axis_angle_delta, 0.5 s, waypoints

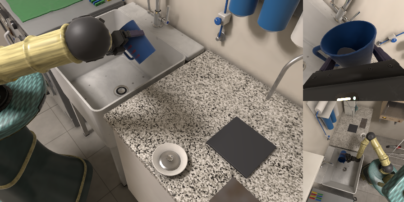R 461 379 414, 66 68 -33, 58 -18 79, 99. Camera 611 -413 1005, -7 63 -78, 100 9 -1

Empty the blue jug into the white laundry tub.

position: -0.6 0.3 -0.9; rotation: -0.58 -0.79 0.17 20.7; gripper: 8.9
